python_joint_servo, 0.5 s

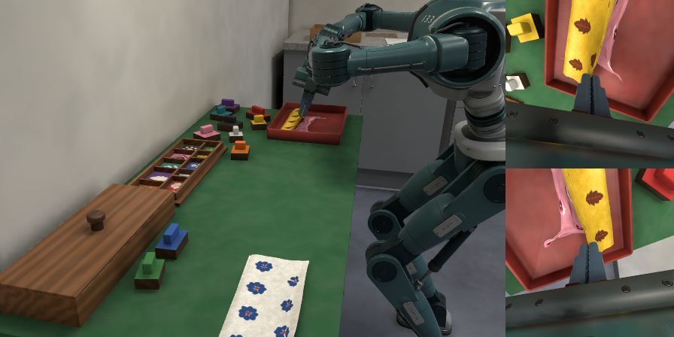R joints 90 43 -95 118 -108 81 -14, 445 -142 80, 28 1 -96, 96 1 28, 2. L joints 84 24 -89 109 69 -89 -5, 442 39 79, 26 0 -96, -96 0 -26, 2. Torso joints 314. Base. Camera 243 1427 490, 23 -89 -40, -97 -25 0
right.servo_j([1.566, 0.756, -1.666, 2.056, -1.889, 1.406, -0.243])
right.gripper.move(0.002)
left.servo_j([1.463, 0.415, -1.551, 1.898, 1.203, -1.556, -0.087])
left.gripper.move(0.002)
torso.move(0.314)
base.move(0.000, 0.000, 0.000)

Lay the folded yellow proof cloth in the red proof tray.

right.servo_j([1.514, 0.795, -1.745, 2.230, -2.110, 1.380, -0.065])
right.gripper.move(0.003)
left.servo_j([1.413, 0.430, -1.633, 2.063, 1.021, -1.550, 0.087])
left.gripper.move(0.000)
torso.move(0.317)
